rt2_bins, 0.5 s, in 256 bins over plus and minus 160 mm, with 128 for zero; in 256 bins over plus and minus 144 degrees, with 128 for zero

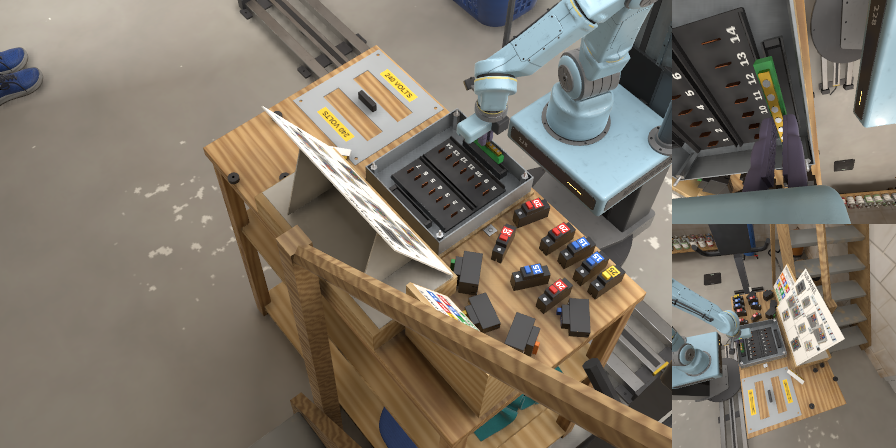R 368 -2 103, 0 -1 -100, -100 0 0, 8. Base. Camera 1256 812 1613, -27 -47 -84, -81 59 -6

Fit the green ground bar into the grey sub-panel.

0 124 129 102 128 128 128 255 128 128 128
